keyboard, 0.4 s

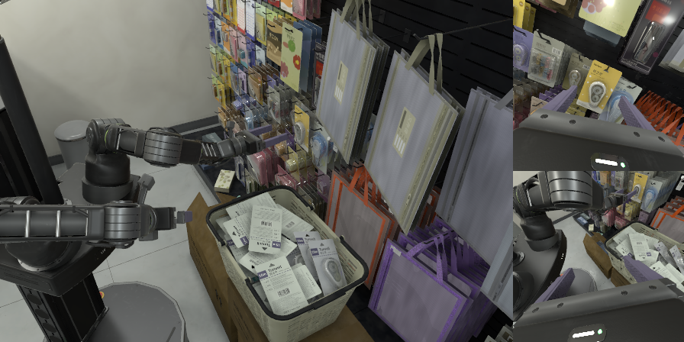R -220 695 721, 8 67 74, 100 -9 -2, 110. L 77 808 1289, 86 -2 51, 50 -17 -85, 93. Camera 1843, 0 61 79, 100 -1 0

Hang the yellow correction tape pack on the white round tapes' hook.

L> a8 r2 s3 k3 j6
